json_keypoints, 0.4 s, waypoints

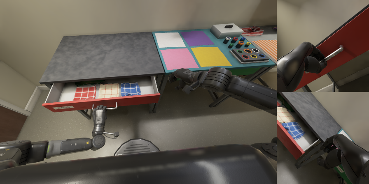R 400 -235 953, 16 6 -98, 91 38 17, 30, tips 15 24 124, 21 69 125, 4 69 125, -12 69 122, -27 71 110. L 380 192 753, 77 1 -64, -64 0 -77, 0, tips 15 -41 123, 19 -51 124, 4 -48 124, -12 -53 121, -29 -56 110. Base. Head -5 56. Camera 68 -7 1411, 55 -5 -84, -9 -100 0
{"right": {"points": [380.8, -243.2, 1071.6, 377.5, -244.8, 949.1, 422.6, -226.1, 957.7], "thumb": [14.9, 24.4, 124.3], "index": [21.1, 69.1, 125.2], "middle": [3.7, 68.8, 125.0], "ring": [-12.3, 69.4, 121.7], "little": [-27.2, 71.3, 109.6]}, "left": {"points": [288.4, 190.2, 830.5, 373.9, 191.7, 745.7, 386.7, 191.7, 761.0], "thumb": [15.2, -40.8, 123.2], "index": [19.5, -50.9, 123.9], "middle": [3.8, -47.7, 123.8], "ring": [-12.1, -53.1, 120.6], "little": [-28.7, -55.6, 109.5]}, "base": [0.0, 0.0, 0.000], "head": [-0.087, 0.976]}

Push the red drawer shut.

{"right": {"points": [381.1, -243.4, 1071.4, 377.6, -244.9, 948.9, 422.9, -226.2, 957.5], "thumb": [15.0, 24.4, 124.5], "index": [21.1, 69.4, 125.2], "middle": [3.7, 68.8, 125.4], "ring": [-12.8, 68.9, 121.1], "little": [-27.3, 71.5, 109.6]}, "left": {"points": [353.4, 191.6, 831.8, 438.9, 192.5, 746.9, 452.0, 192.6, 762.6], "thumb": [20.2, -73.8, 105.2], "index": [19.7, -36.9, 117.4], "middle": [4.5, -44.4, 121.9], "ring": [-11.7, -51.6, 120.0], "little": [-27.2, -50.1, 107.7]}, "head": [-0.085, 0.976]}
